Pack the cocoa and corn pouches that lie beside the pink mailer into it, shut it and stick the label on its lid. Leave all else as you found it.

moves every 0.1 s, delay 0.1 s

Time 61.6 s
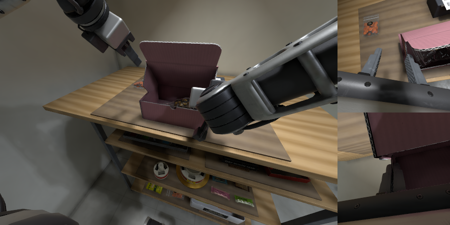C537 R536547332526540588404500528002e565474257 L474518344520570568572537441048e397508294

L518467521501524524510
L531471513500524522500
L540477503499524521507
L544486495499524519500
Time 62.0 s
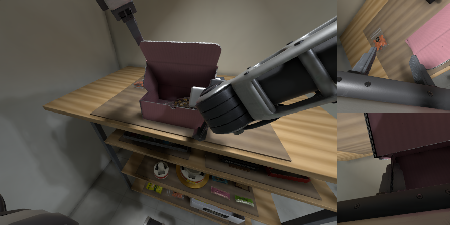C537 R536546332526540588404500528002e565474257 L480504352517577561530555422068e411496299

L543495490498523517503
L534506490497521515500
L523518492497518512500
L510528491498511507500e500504504
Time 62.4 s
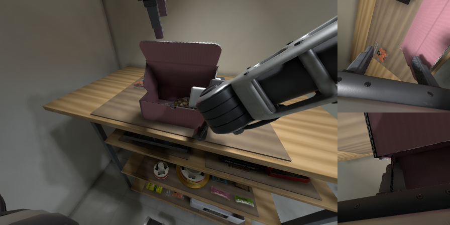C537 R536546332526540588404500528002e565474257 L499503349515584551483553417078e429489304

L500532485498505503496
L496532485498501501500
L496534491497500501494
L499535500497499501500
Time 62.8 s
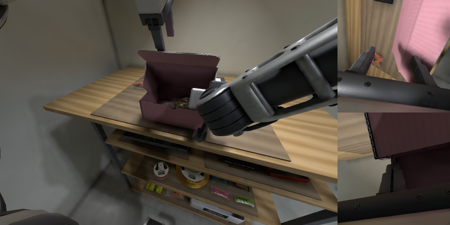C537 R536547332526539588404500528002e565474257 L500513343515586548474551418074e426492305

L501535507498499501476
L502532510498500500500
L503528513498499500476
L504531516498499501500
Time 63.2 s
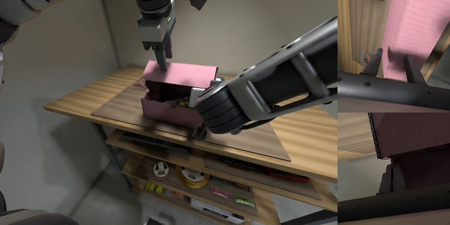C537 R537547333528539587405502530002e564474258 L500525343515588545474547416045e424497307

L503523515498499501500
L501517510
hold
hold
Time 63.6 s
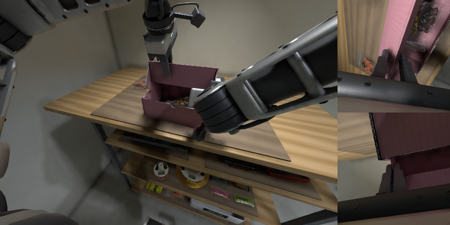C537 R537548332529541586405502531002e564474258 L501532348513589543473545415023e425499310

L499506502
R500500500500500500500
hold
L499505502
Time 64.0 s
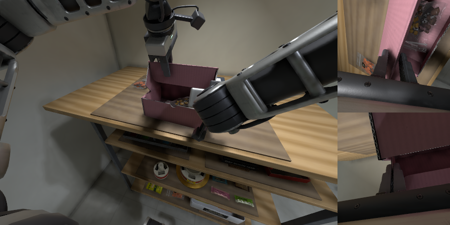C537 R537548333530541586405502532002e564474258 L502532348513589543473545415023e425500310

hold
hold
R500500500500500500500
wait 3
R500500500500500500516
hold
hold
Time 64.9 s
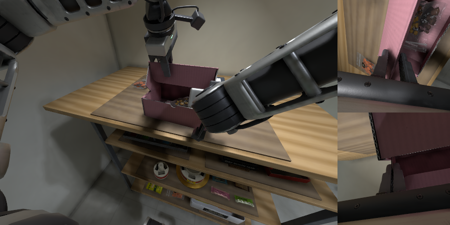C537 R537548332530541586405502532010e563474258 L502532348513589543473545415023e425500310

hold
R498501497500498501500
R493503486501496502500
R490504476
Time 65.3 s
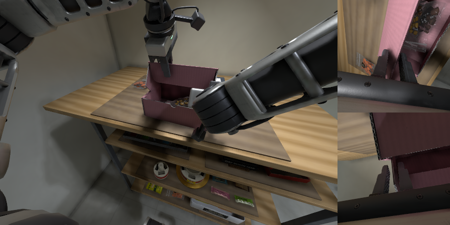C537 R537548332529541587405502531018e564474257 L502533348513589543473545415023e425500310

R490506472e491495495
R495506476e491495494 L499505500501499500503
R506503485499500500500e505497495 L497509495503499499500
R516500492498500500500e520500496 L496513491505499498506
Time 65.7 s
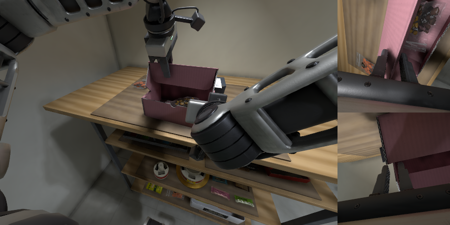C537 R533550321526540588404500529018e562472255 L501533348513589544473546415026e425500310

R521497494498501500500e527500494 L495516488507499497500
R523495493497502500500e529501490 L495518486507499497504
R521491494495502500500e530500486 L495519486505499498500
R520489495494503500500e531501485 L495518487501500499507
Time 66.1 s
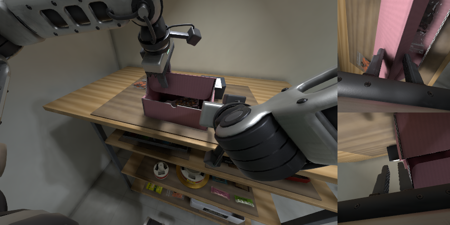C537 R541549317527543586405501530018e572472252 L500539343516584552475555420039e420502308

R517487496493504500500e530504487 L496514489495500501500
R514487496493504499500e525505489 L497510491490500503508
R510489497494503499500 L497506491486500505500
R507491498495502500500 L497504492485500505509
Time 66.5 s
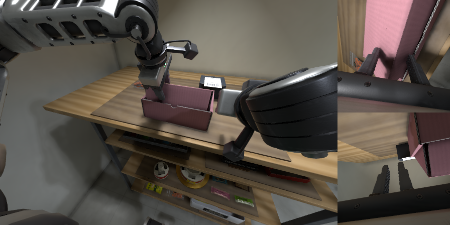C537 R549543315531551580406504534018e585474246 L498545338515586548475551418055e418504308

R505492499496502500500 L498503492485500505500
R504493499497502500500 L498502492485499505511
R503494499497502500500 L497503491485500505500
R503495499497501500500 L497505491485500504504
